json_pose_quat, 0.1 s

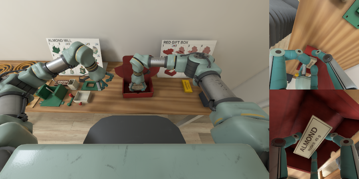R 505 -22 58, -1 -1 -100, -100 -4 1, 70, tips 0 -46 147, 36 21 146, -36 21 147. L 456 184 152, 1 -20 -98, 53 83 -17, 9, tips 0 0 147, 16 -9 108, -17 -9 109. Base. Head 0 55. Camera 99 1 617, 57 0 -82, 0 -100 0
{"right": {"position": [0.505, -0.022, 0.058], "rotation": [0.006, 0.722, -0.692, -0.002], "gripper": 0.070, "thumb": [0.000, -0.046, 0.147], "index": [0.036, 0.021, 0.146], "middle": [-0.036, 0.021, 0.147]}, "left": {"position": [0.456, 0.184, 0.152], "rotation": [0.033, 0.273, 0.957, -0.098], "gripper": 0.009, "thumb": [0.000, 0.000, 0.147], "index": [0.016, -0.009, 0.108], "middle": [-0.017, -0.009, 0.109]}, "base": [0.000, 0.000, 0.000], "head": [-0.002, 0.961]}

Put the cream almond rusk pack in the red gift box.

{"right": {"position": [0.506, -0.022, 0.025], "rotation": [0.003, 0.722, -0.692, -0.001], "gripper": 0.055, "thumb": [0.000, -0.036, 0.146], "index": [0.033, 0.014, 0.146], "middle": [-0.033, 0.015, 0.146]}, "left": {"position": [0.456, 0.185, 0.152], "gripper": 0.010, "index": [0.017, -0.009, 0.109], "middle": [-0.017, -0.010, 0.108]}}
